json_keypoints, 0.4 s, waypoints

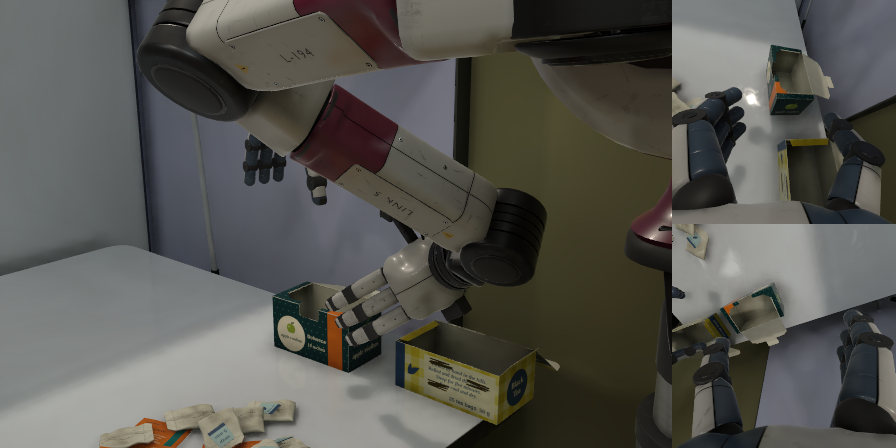R 632 -109 222, 0 0 -100, 97 -26 0, 126, tips 0 -75 145, 23 74 147, 0 74 147, -23 74 147. L 437 -61 117, 81 -22 -54, -13 -97 20, 93, tips 0 56 145, 23 -55 147, 0 -55 147, -23 -55 147. Camera -106 617 461, 64 -71 -28, -75 -67 -1
{"right": {"points": [631.9, -109.6, 342.0, 561.4, -90.2, 222.0, 702.5, -128.3, 222.0], "thumb": [0.0, -75.3, 145.1], "index": [23.0, 73.7, 146.7], "middle": [0.0, 73.7, 146.7], "ring": [-23.0, 73.7, 146.7]}, "left": {"points": [339.3, -35.2, 181.3, 429.9, -116.4, 128.3, 444.2, -6.5, 105.3], "thumb": [0.0, 56.2, 145.0], "index": [23.0, -54.6, 146.8], "middle": [0.0, -54.7, 146.8], "ring": [-23.0, -54.7, 146.8]}}

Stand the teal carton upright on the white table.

{"right": {"points": [631.8, -109.6, 342.0, 561.4, -90.1, 222.0, 702.4, -128.2, 221.9], "index": [23.0, 73.6, 146.8], "middle": [0.0, 73.6, 146.8], "ring": [-23.0, 73.6, 146.8]}, "left": {"points": [351.7, -105.9, 190.6, 439.2, -158.2, 105.6, 433.3, -44.7, 105.6], "thumb": [0.0, 56.7, 144.6], "index": [23.0, -54.9, 146.8], "middle": [0.0, -54.9, 146.8], "ring": [-23.0, -54.9, 146.8]}}
